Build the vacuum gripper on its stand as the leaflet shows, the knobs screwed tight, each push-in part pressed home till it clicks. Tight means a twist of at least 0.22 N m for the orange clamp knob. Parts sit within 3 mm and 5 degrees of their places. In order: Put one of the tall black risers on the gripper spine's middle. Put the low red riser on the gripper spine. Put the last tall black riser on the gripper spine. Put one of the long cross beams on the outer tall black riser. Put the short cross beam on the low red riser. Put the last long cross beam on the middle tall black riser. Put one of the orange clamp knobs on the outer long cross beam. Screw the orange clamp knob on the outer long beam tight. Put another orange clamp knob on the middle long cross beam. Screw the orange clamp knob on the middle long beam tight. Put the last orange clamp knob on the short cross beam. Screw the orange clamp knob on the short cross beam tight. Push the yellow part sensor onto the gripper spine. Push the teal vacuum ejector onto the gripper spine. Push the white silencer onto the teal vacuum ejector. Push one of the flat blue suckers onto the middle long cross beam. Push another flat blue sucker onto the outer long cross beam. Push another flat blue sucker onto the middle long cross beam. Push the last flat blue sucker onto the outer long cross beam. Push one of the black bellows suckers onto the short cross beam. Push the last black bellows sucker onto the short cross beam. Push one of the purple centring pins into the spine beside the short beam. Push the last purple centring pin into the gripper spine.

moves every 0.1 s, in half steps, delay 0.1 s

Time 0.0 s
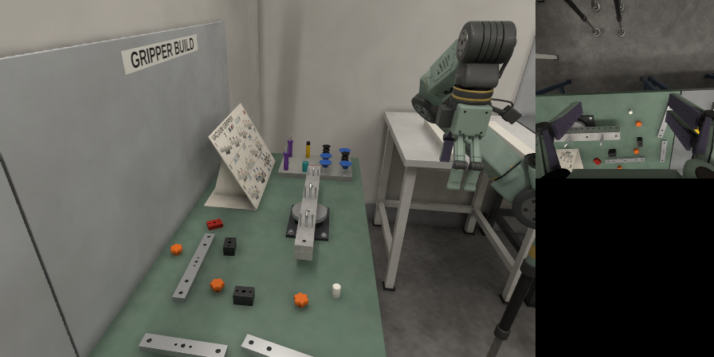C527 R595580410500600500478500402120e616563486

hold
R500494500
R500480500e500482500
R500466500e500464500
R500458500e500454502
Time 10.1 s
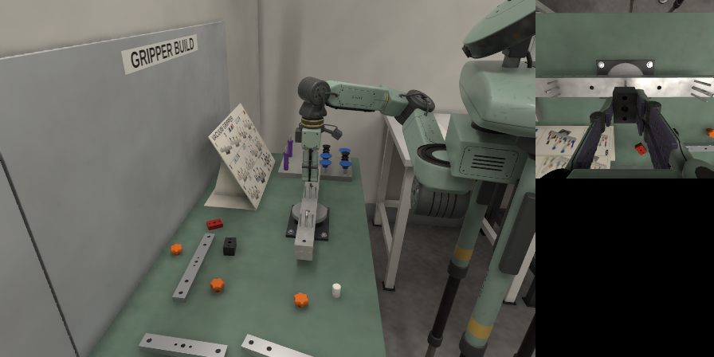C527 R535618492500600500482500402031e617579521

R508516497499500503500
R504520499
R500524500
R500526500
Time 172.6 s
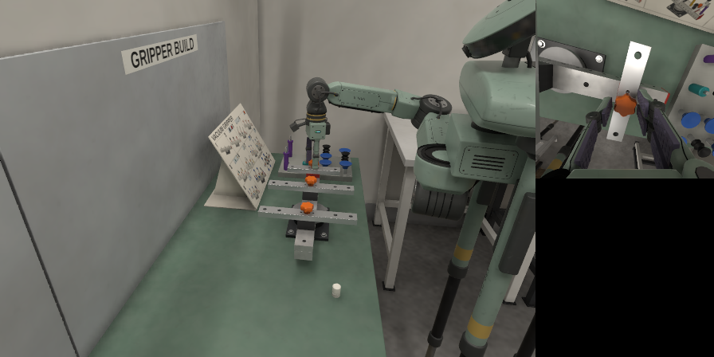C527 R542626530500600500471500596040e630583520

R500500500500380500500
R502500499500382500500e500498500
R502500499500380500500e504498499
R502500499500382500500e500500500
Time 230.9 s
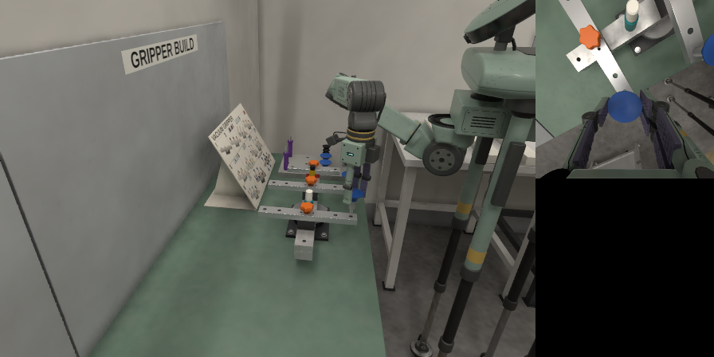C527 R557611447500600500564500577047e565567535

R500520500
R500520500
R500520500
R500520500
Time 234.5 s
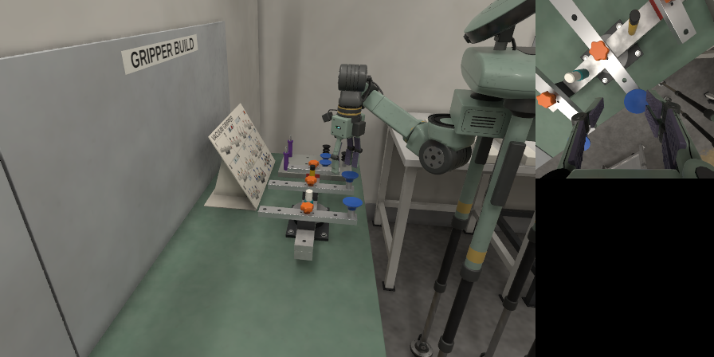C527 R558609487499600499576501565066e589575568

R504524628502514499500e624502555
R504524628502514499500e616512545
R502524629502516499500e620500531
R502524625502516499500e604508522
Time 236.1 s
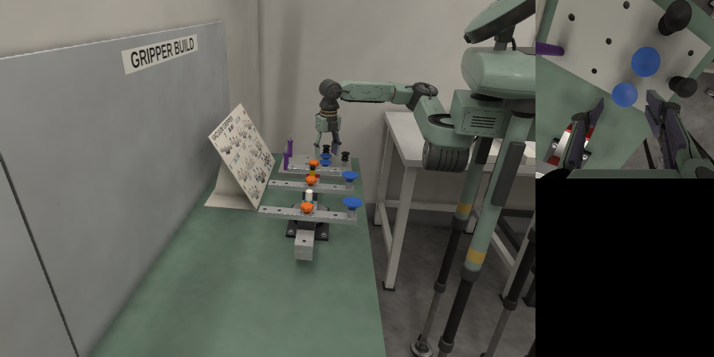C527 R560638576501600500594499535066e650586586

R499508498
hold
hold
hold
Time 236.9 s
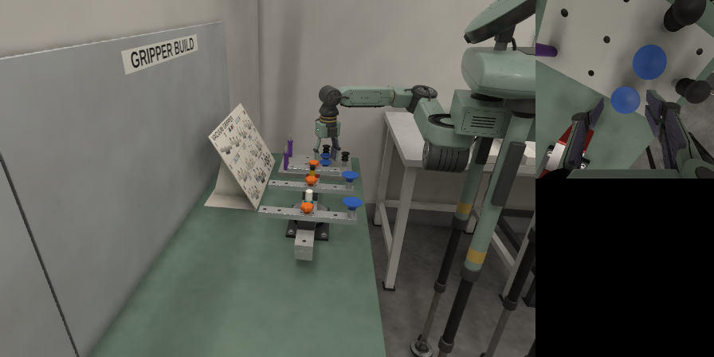C527 R560643576500600500594500535066e650589586

R500528500
R500518500
R500508500
hold
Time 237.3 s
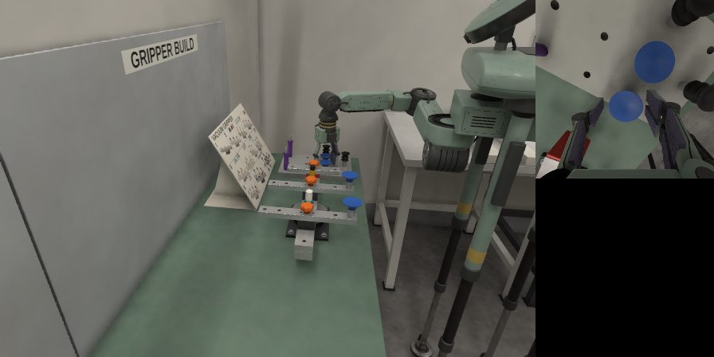C527 R560647576500600500594500534066e650591586

hold
R502500499500500500470
hold
R500500500
hold
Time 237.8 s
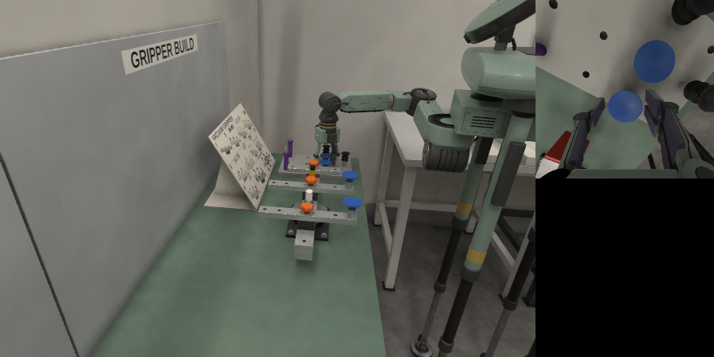C527 R560648575500600500594500534060e650591586

hold
hold
hold
hold
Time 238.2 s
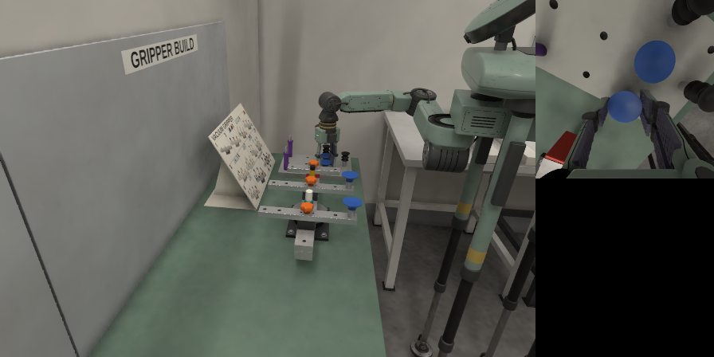C527 R560648575500600500594500534047e650591586

hold
hold
R500490500
R500480500
R500468500
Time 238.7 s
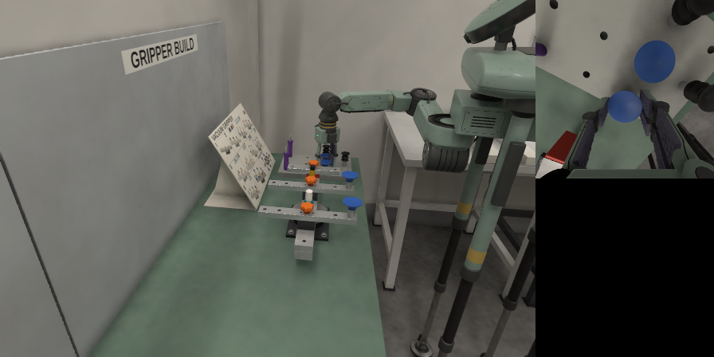C527 R560647575500600500594500534047e650590586

R496460495
R486440478
R472426457
R455420433
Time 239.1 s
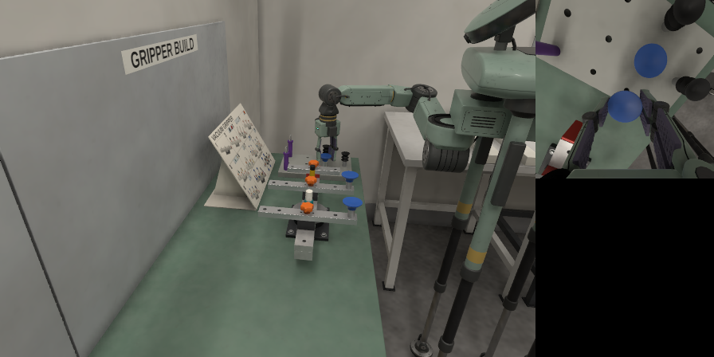C527 R559636573500600500594500534047e647583585

R444428416
R436438406
R432444401
R434452399e404466475
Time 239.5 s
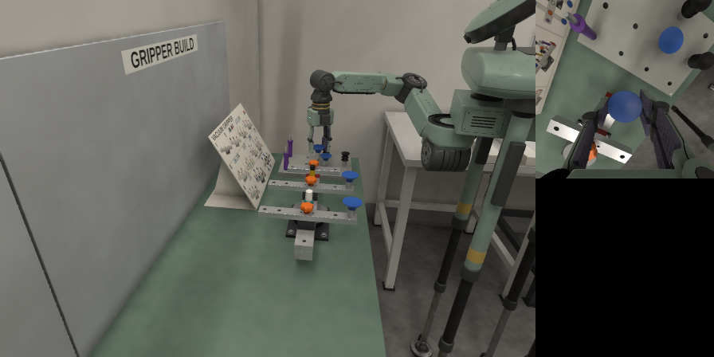C527 R548623558500600500594500534047e634575583

R433456397
R433458397
R431456397e392490460
R430458395e388498453
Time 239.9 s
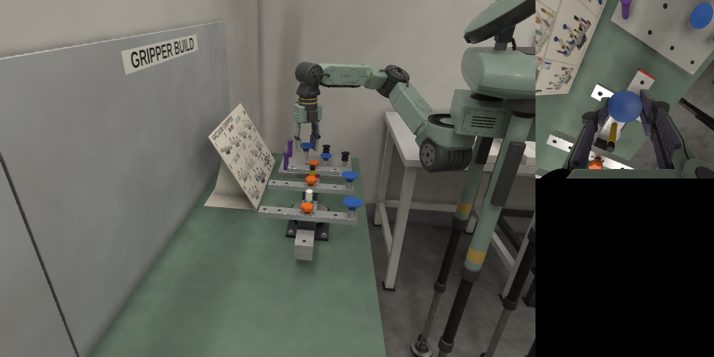C527 R535614537500600500594500534047e614568577

R430462394e394490442
R430468395
R433472397
R436484404
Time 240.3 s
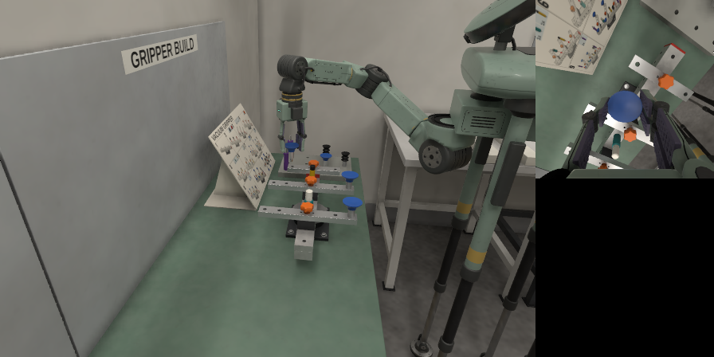C527 R518605512501600500594499534047e588564561

R442500417
R459522438
R474538465
R489540487
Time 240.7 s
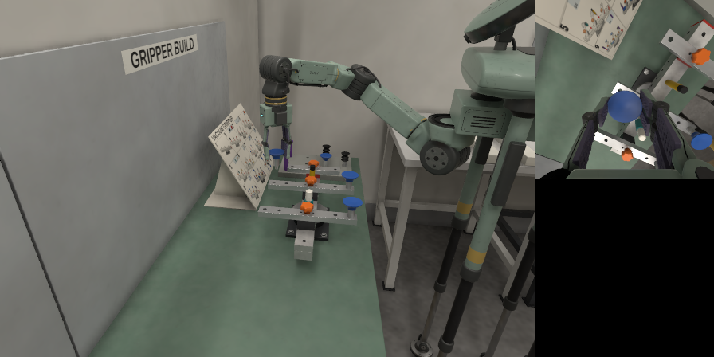C527 R508606497500600500594500535047e577565551

R497530497
R500514500
hold
R500500500
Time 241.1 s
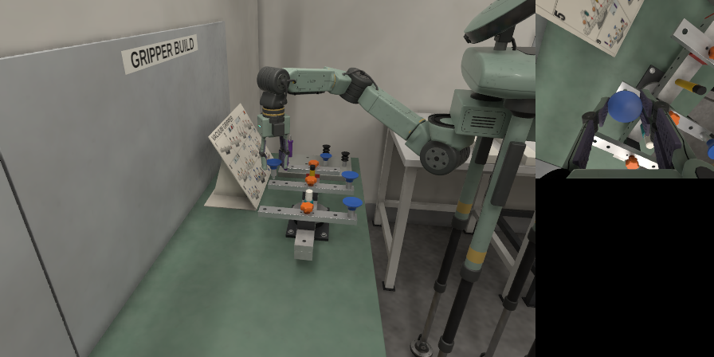C527 R507611496500600500594500534047e577566552

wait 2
R500506500
R500514500
R500520500
R500520500
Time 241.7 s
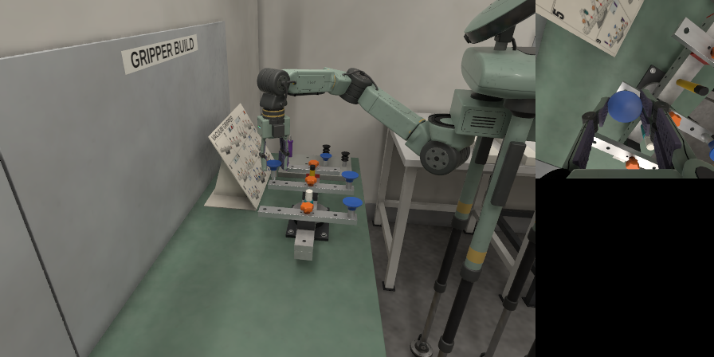C527 R507613496500600500594500534047e576567552

R501520502
R500520500
R500522500
R502522499
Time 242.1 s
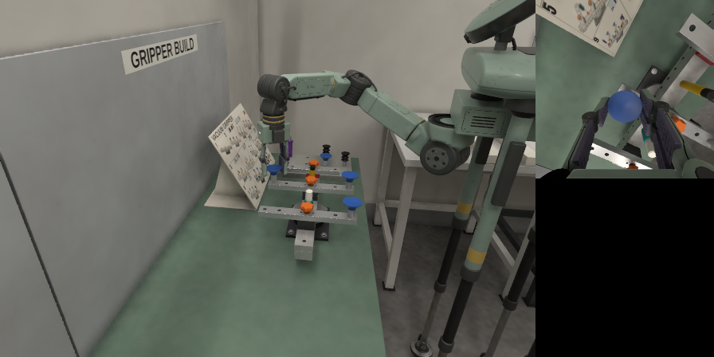C527 R507617496500600500594500534047e576569553

R502522499
R500528500
hold
hold
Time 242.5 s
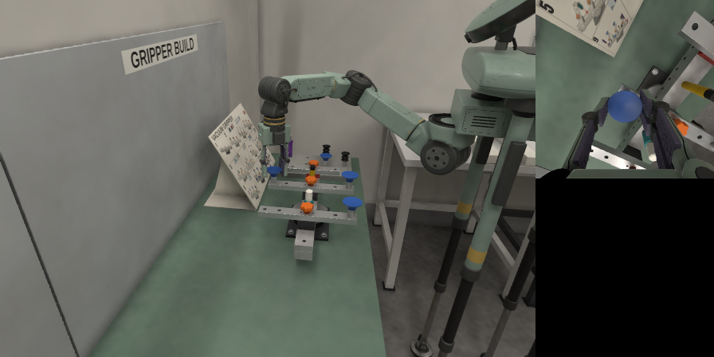C527 R507618496499600500594501534047e576569554

R499518498
R499510498
R499502498
R499498498
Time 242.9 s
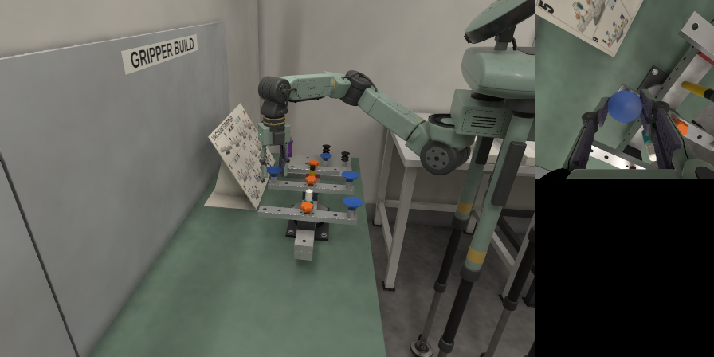C527 R507618496499600500594501534047e577569553

R499496498
hold
hold
R499496498501498497515
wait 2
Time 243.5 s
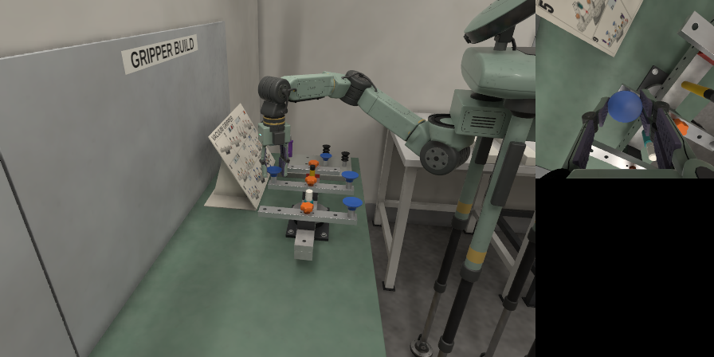C527 R507618496499600500594501535047e577568553

hold
hold
hold
R500492500
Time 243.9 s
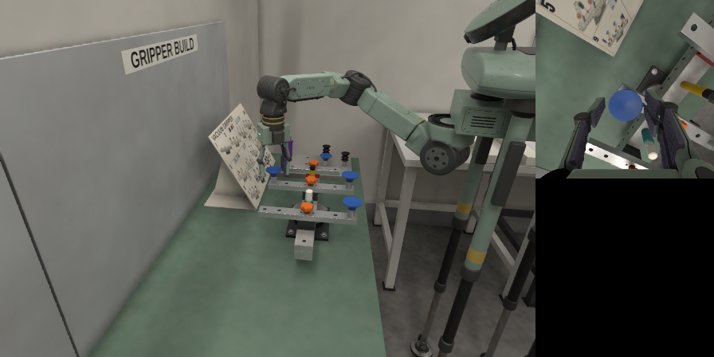C527 R507617496500600500594500535062e576568553

R500478500
R504458505
R509442512
R519444536500500500504e524484515
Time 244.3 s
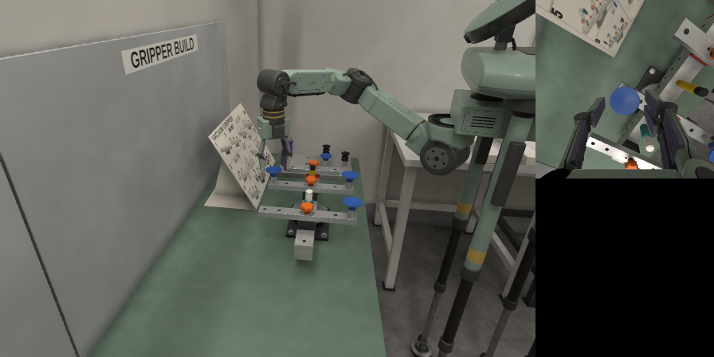C527 R508610497500600500594500535062e578565552

R536464564500498500500
R550490591
R558512602499496498500
R562524607499496498500
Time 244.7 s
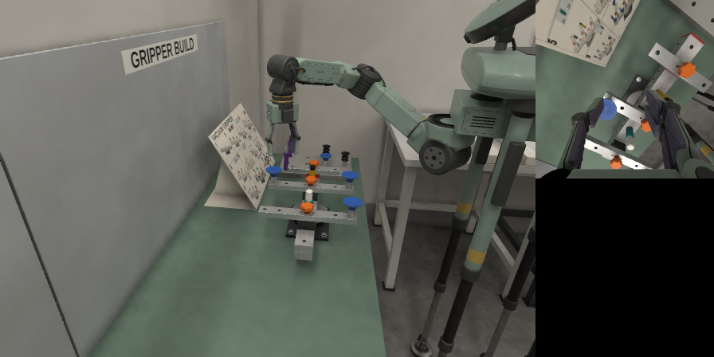C527 R516605510500600500593500536066e585564559

R561528605499496498500
R563528609500496500500
R560528608500496500500e586536556
R560528608501496497500
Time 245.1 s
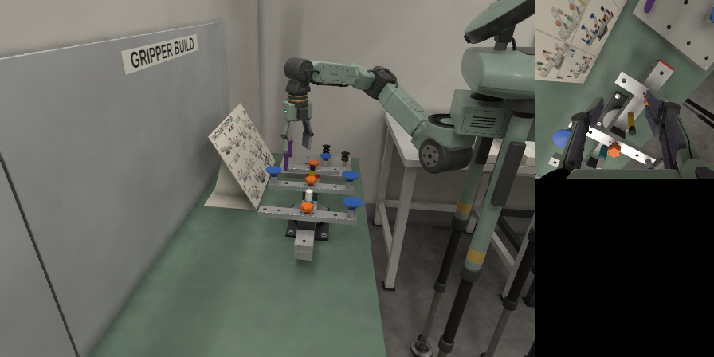C527 R530611535499600500592501539066e608571576

R560528608501496497500
R562528607501496497500
R562530607500496500500
R560530606500496500500
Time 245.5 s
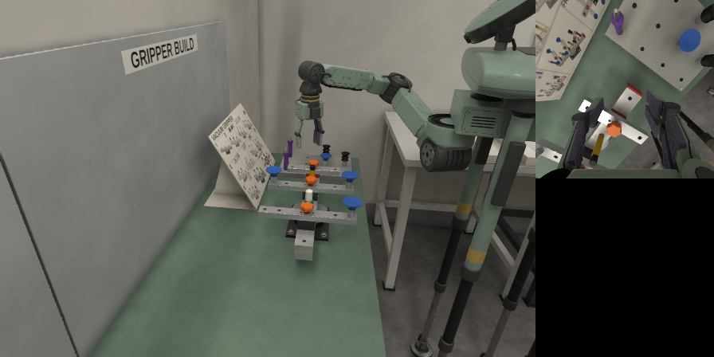C527 R543617557500600500591500542066e627578583

R560532606502496499500e584512510
R560534606501496497500e582504502
R561538604501496497500
R556544597500496500500
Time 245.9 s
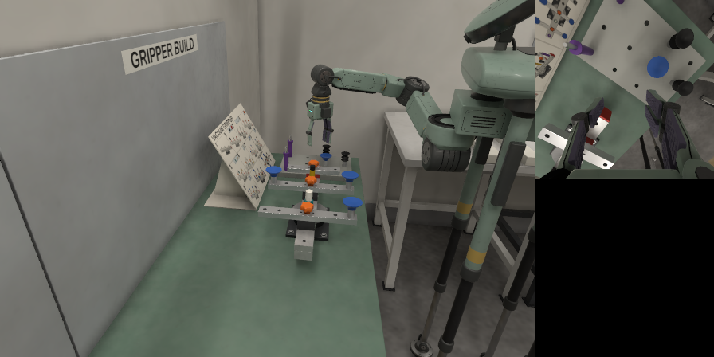C527 R555624578500600500589500545066e643581585

R548548585
R535550562502498499500
R523552541
R511544519
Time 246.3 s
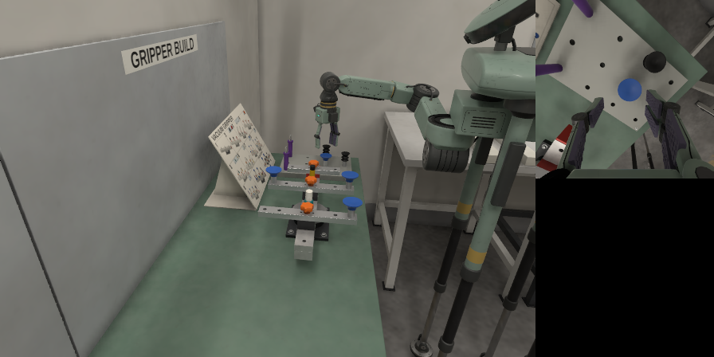C527 R563635592500600500589500546066e652588586

R505534507
R500518500
hold
hold
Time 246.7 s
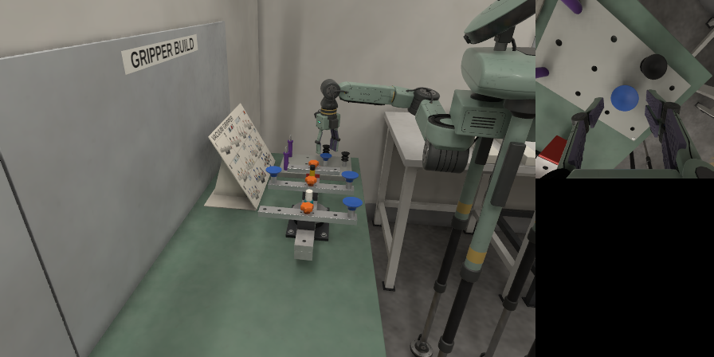C527 R563639593500600500589500546066e653590586

hold
R500510500
R500522500
R500532500
R500534500
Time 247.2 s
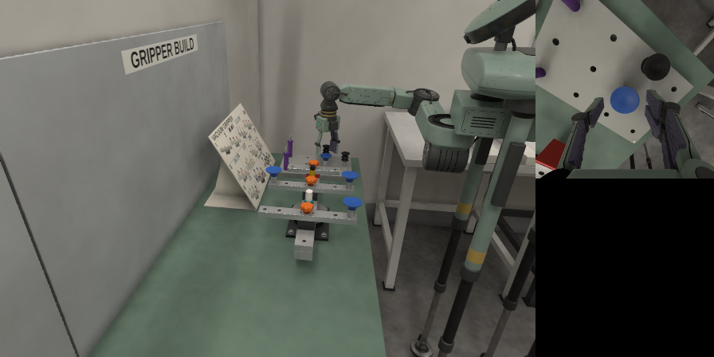C527 R563643593500600500589499546066e653592586

R500528500
R500518500
R500510500
hold
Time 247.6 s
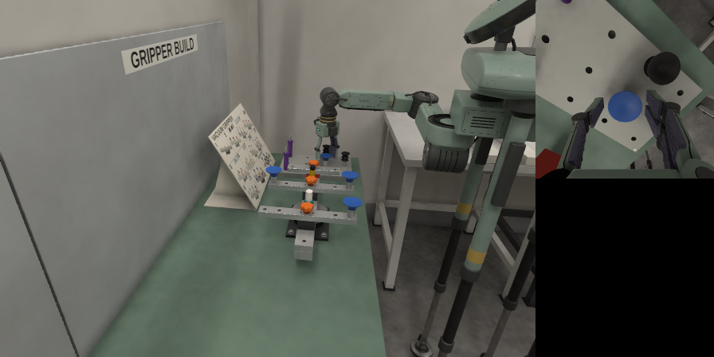C527 R563647593500600500589499546066e653594586

hold
R500500500500500500470
hold
hold
hold
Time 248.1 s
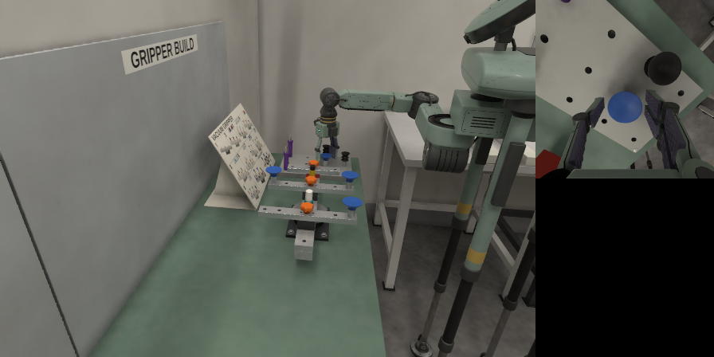C527 R563648593500600500589499546062e653594587

hold
hold
hold
hold
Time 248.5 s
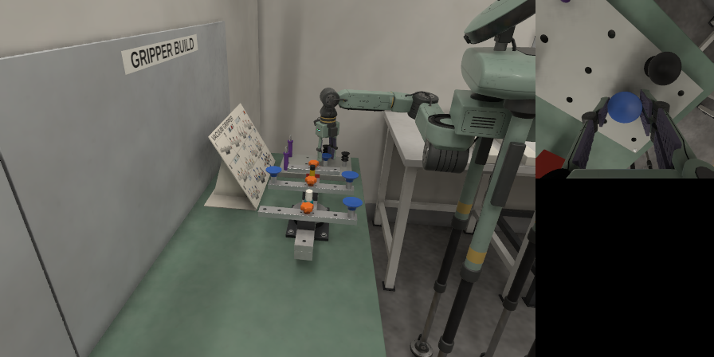C527 R563648593500600500589499546047e653594587

hold
hold
R499490498
R499478498
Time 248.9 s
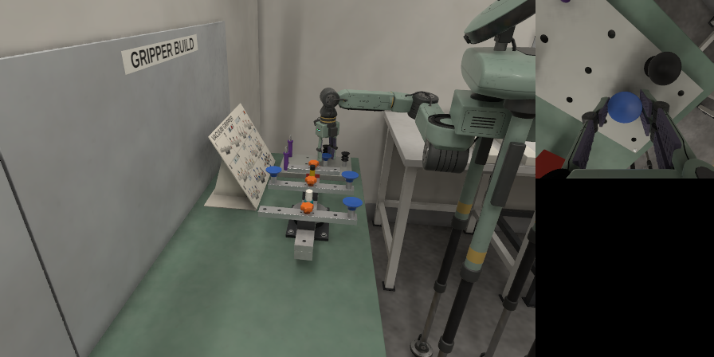C527 R563647593500600500589500546047e653594586

R500464500
R500452500
R497424491
R490402478
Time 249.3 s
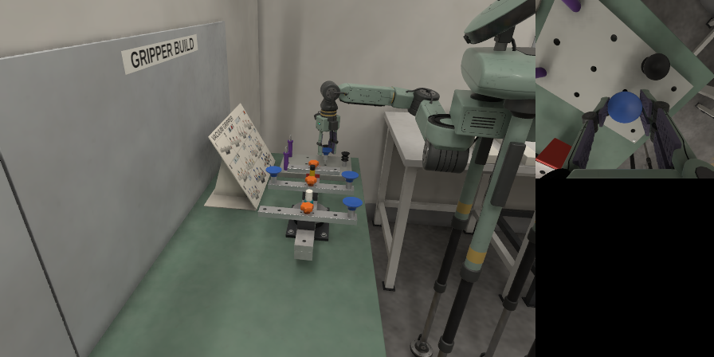C527 R563639593500600500589500546047e653590586

R477396449
R463410420
R453430400e444458493
R449448389
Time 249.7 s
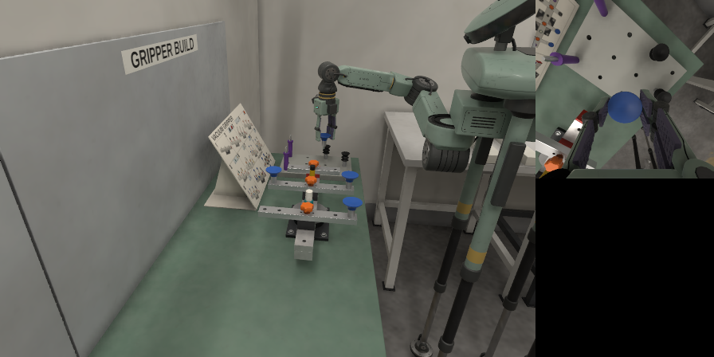C527 R556618578500600501589499546047e644577584

R447462383
R447472383498500501500
R444478380
R443480378
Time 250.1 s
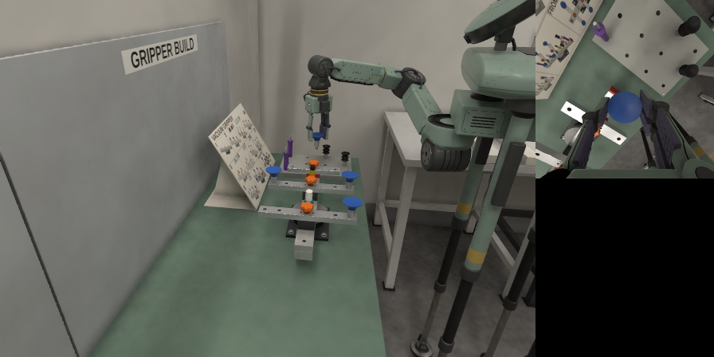C527 R547612557500600500589499546047e633572582

R446482379
R445482377e403490471
R446482379e396504470
R445482382e398496458
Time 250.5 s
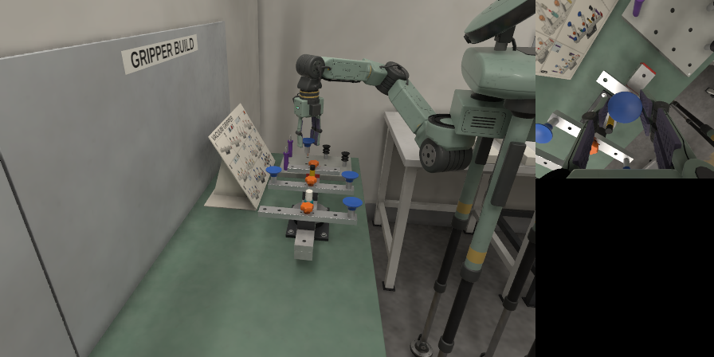C527 R534608528501600500589499546047e609566574

R444482380e398492447
R446482379e395504440
R446484381e401502432
R445482377e409490420
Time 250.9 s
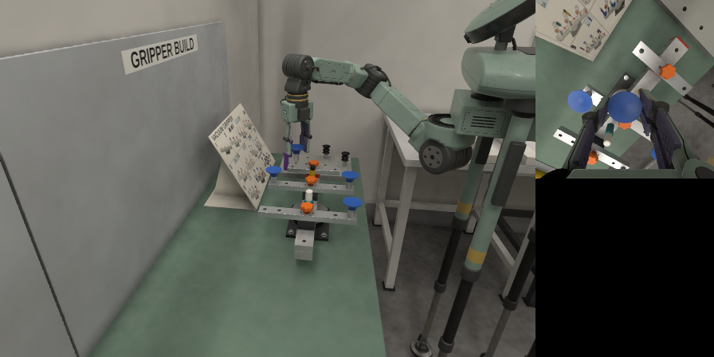C527 R524604507501600500589499546047e593565565

R445482377e419482410
R445484377
R443490378
R444496380
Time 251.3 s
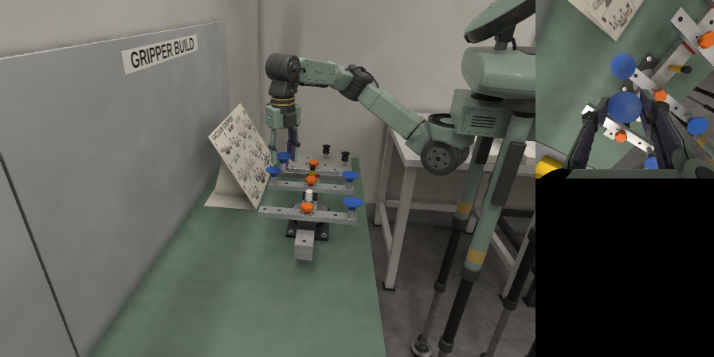C527 R513601482501600500589499546047e575563547

R449508389
R455520404
R467538431
R479548461
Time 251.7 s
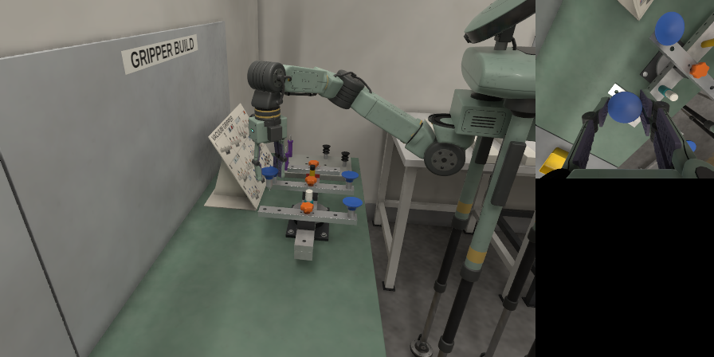C527 R503603460501600500589499546047e563563526

R489542487
R497528497
R499516503
R501506502
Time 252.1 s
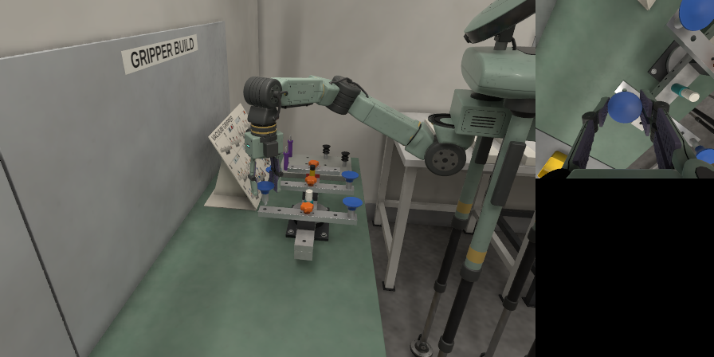C527 R501611456500600500589500546047e560567523

hold
hold
R498506501
R498514501
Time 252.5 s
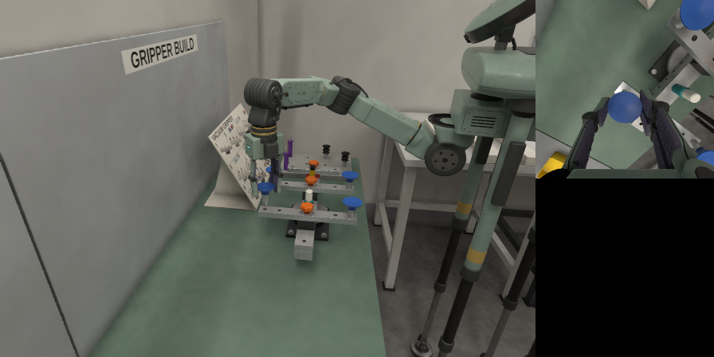C527 R501612457500600500589500546047e560567523

R498520501
R500520500
R500520500
R502520499
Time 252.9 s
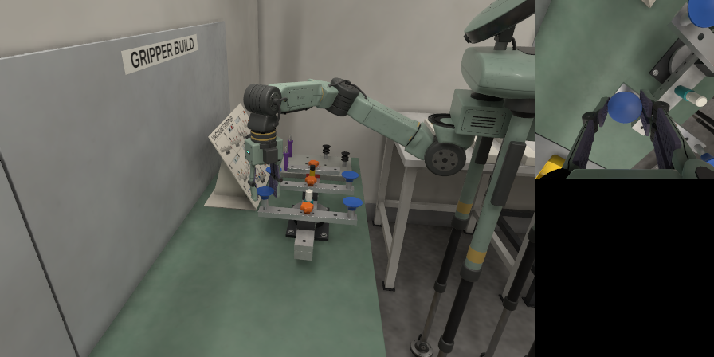C527 R501615457500600500589500546047e559569524

R500520500
R500520500
R500522500
R499526498
